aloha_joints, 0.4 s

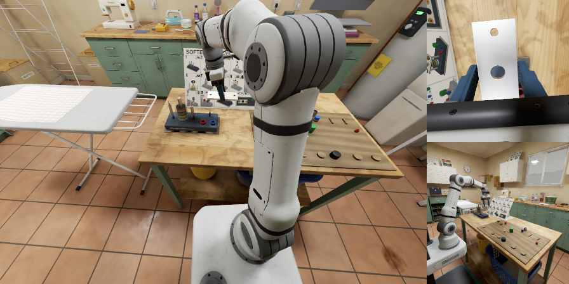R joints -15 16 88 -14 82 -65, 552 80 180, -2 -25 -97, -99 12 -1, 54. Torso joints 321. Base. Camera 0 146 527, 63 -3 -77, -5 -100 0
[-0.268, 0.278, 1.529, -0.243, 1.429, -1.140, 0.49, 0.321, 0.000, 0.000, 0.000]

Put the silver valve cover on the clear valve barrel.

[-0.443, 0.376, 1.350, -0.216, 1.546, -0.992, 0.40, 0.321, 0.000, 0.000, 0.000]
